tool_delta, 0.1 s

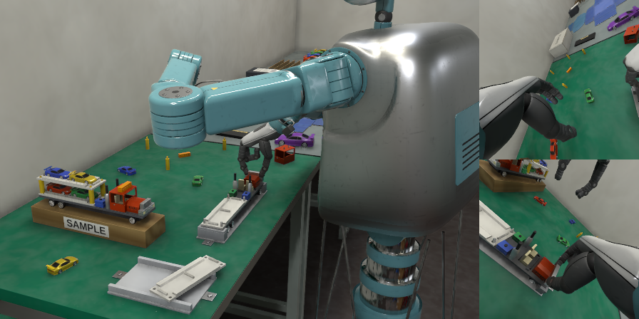R 42 529 1298, -1 100 -2, -94 0 35, 15, tips 15 27 124, 15 68 125, 6 45 63. L -140 421 1253, 0 100 0, 34 0 -94, 63, tips 15 -8 125, 24 -86 125, 6 -86 125. Base. Camera 589, 0 36 93, 100 -1 0

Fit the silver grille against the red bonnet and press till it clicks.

R500500505500500500485t502519494i503482494m500500500 L500500500500500500501t500500500i500500500m500500500
